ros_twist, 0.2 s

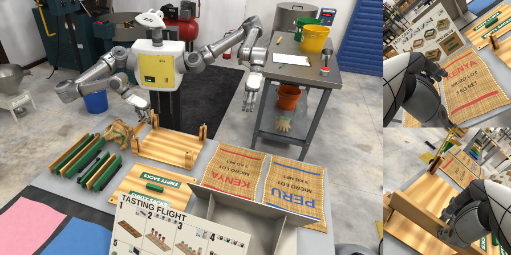R 523 7 149, 2 4 -100, 19 98 5, 5, tips 17 39 134, 25 60 136, 6 60 135, -11 60 131. L 481 526 273, 0 -1 -100, -99 16 0, 104, tips 9 10 133, 25 -112 135, 6 -113 135, -11 -113 131. Base. Camera 1584 356 918, -80 -7 -60, -11 99 2

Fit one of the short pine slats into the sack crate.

right_twist: {linear: {x: -0.001, y: 0.003, z: -0.007}, angular: {x: 0.00, y: 0.00, z: 0.00}}
right_gripper: {position: 0.000}
right_thumb: {thumb_x: 0.000, thumb_y: 0.000, thumb_z: 0.000}
right_index: {index_x: 0.000, index_y: 0.000, index_z: 0.000}
right_middle: {middle_x: 0.000, middle_y: 0.000, middle_z: 0.000}
right_ring: {ring_x: 0.000, ring_y: 0.000, ring_z: 0.000}
left_twist: {linear: {x: 0.000, y: 0.000, z: 0.000}, angular: {x: 0.00, y: 0.00, z: 0.00}}
left_gripper: {position: 0.104}
left_thumb: {thumb_x: 0.000, thumb_y: 0.000, thumb_z: 0.000}
left_index: {index_x: 0.000, index_y: 0.000, index_z: 0.000}
left_middle: {middle_x: 0.000, middle_y: 0.000, middle_z: 0.000}
left_ring: {ring_x: 0.000, ring_y: 0.000, ring_z: 0.000}
cmd_vel: {linear: {x: 0.000, y: 0.000}, angular: {z: 0.00}}
